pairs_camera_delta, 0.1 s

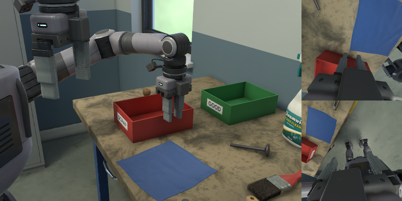R -151 -35 541, 0 92 39, -32 37 -87, 94. L 65 43 884, -1 92 39, -81 22 -54, 29. Camera 485, 0 -92 -39

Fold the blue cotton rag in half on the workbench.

R: position x=+0 y=+0 z=+0 | L: position x=+0 y=+0 z=+0 rotation rx=+0.0 ry=+0.2 rz=+0.0
